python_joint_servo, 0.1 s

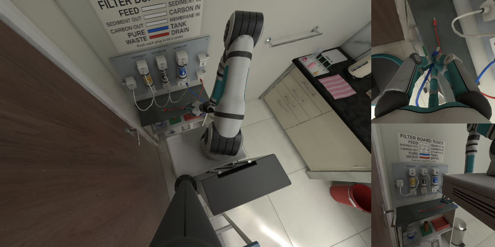R joints 26 51 140 -63 -48 101, 411 10 164, 47 50 -73, 44 -85 -30, 7, tips 0 -11 145, 10 -3 145, 6 8 145, -5 12 146, -13 -5 145. Torso joints 893. Base. Camera -5 168 1013, 34 -11 -93, -31 -95 0
arm.servo_j([0.460, 0.892, 2.447, -1.093, -0.831, 1.760])
arm.gripper.move(0.007)
arm.move_thumb(0.000, -0.011, 0.145)
arm.move_index(0.010, -0.003, 0.145)
arm.move_middle(0.006, 0.008, 0.145)
arm.move_ring(-0.005, 0.012, 0.146)
arm.move_little(-0.013, -0.005, 0.145)
torso.move(0.893)
base.move(0.000, 0.000, 0.000)

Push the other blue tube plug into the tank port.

arm.servo_j([0.524, 0.777, 2.450, -1.158, -0.791, 1.894])
arm.gripper.move(0.000)
arm.move_thumb(0.000, -0.007, 0.143)
arm.move_index(0.005, -0.001, 0.142)
arm.move_middle(0.003, 0.004, 0.142)
arm.move_ring(-0.003, 0.004, 0.142)
arm.move_little(-0.007, -0.002, 0.142)
